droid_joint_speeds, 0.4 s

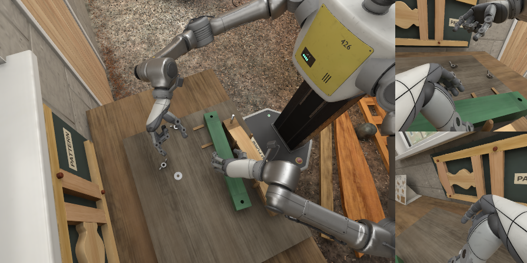R joints 58 31 -37 76 -97 54 -147, 695 52 210, -24 70 -67, 95 32 0, 49, tips 11 6 134, 16 96 136, 7 47 80, -11 44 71. L joints 29 63 -37 116 -111 39 -125, 526 121 102, -9 -68 -72, -99 13 0, 62, tips 12 -12 134, 25 -90 135, 6 -90 135, -11 -90 132. Torso joints 688. Base. Camera 719 318 835, -16 -40 -90, -92 39 -1

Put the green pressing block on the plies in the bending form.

[0.00, 0.00, 0.00, 0.01, 0.00, 0.00, 0.00, 0.52, 0.000, 0.000, 0.000, 0.000, 0.000, 0.000, 0.000, 0.000, 0.000, 0.000, 0.000, 0.000, -0.05, -0.05, -0.07, -0.08, -0.04, -0.07, -0.08, 0.40, 0.000, 0.000, 0.000, 0.000, 0.000, 0.000, 0.000, 0.000, 0.000, 0.000, 0.000, 0.000, 0.000, 0.000, 0.000, 0.000]
